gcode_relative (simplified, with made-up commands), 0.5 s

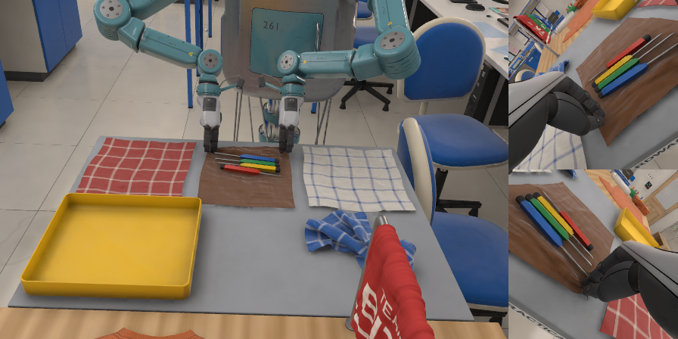R 381 -161 15, 3 0 -100, 99 13 3, 0, tips 13 43 124, 21 51 126, 4 50 125. L 358 32 25, 6 1 -100, -99 -12 -6, 0, tips 15 -41 124, 22 -51 125, 4 -50 125. Base. Camera 1446 62 685, -82 -8 -56, -13 99 5

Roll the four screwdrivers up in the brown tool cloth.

T2 G91 G1 X-3.7 Y-1.3 Z0.7 A0.0 B0.0 C0.0 S0.9
T2 M100 (thumb) -0.2 7.4 1.4
T2 M100 (index) 0.1 -6.3 1.0
T2 M100 (middle) 0.0 -6.1 0.9
